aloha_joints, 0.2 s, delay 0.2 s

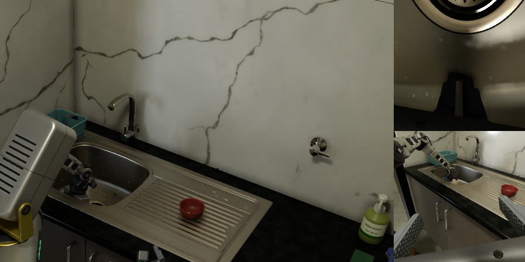R joints 42 29 -8 121 -68 83 -40, 348 -68 1080, -8 97 -22, 96 14 26, 110. L joints 24 97 -74 78 -65 59 3, 176 599 681, -22 -16 -96, 53 -84 2, 11. Torso joints 315. Camera 223 -1062 2021, 21 85 -48, 98 -19 10
[0.413, 1.686, -1.294, 1.355, -1.129, 1.027, 0.050, 0.10, 0.725, 0.512, -0.145, 2.109, -1.194, 1.444, -0.692, 1.00, 0.315]

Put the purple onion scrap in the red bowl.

[0.428, 1.751, -1.266, 1.411, -1.125, 1.053, 0.061, 0.07, 0.726, 0.512, -0.144, 2.110, -1.194, 1.444, -0.692, 1.00, 0.315]
